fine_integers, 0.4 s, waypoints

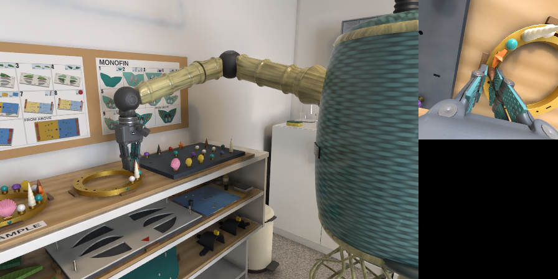R 785 -177 871, 1 0 -100, 51 86 0, 15. Base. Camera 332 661 1162, 19 -96 -21, -98 -20 0
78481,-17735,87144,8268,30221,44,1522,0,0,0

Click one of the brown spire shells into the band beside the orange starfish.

78431,-17792,86723,8261,30243,47,0,-1,1,-1
